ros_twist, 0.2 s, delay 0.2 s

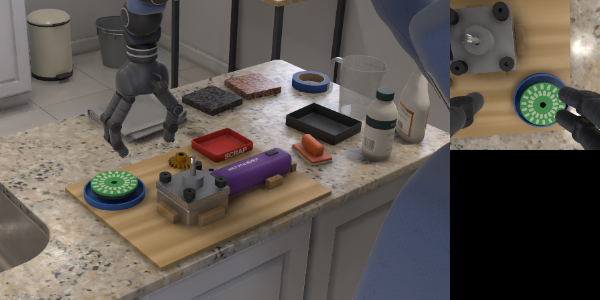R 750 82 1073, 0 1 -100, 16 99 1, 88, tips 0 -61 177, 15 50 178, -15 50 178. Base. Camera -369 880 1784, 65 -60 -47, -66 -75 4

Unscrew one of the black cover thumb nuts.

twist: {linear: {x: -0.068, y: -0.044, z: -0.016}, angular: {x: 0.01, y: -0.02, z: -1.54}}
gripper: {position: 0.058}
thumb: {thumb_x: 0.000, thumb_y: 0.032, thumb_z: 0.000}
index: {index_x: 0.000, index_y: -0.034, index_z: 0.000}
middle: {middle_x: 0.000, middle_y: -0.034, middle_z: 0.000}
cmd_vel: {linear: {x: 0.000, y: 0.000}, angular: {z: 0.00}}
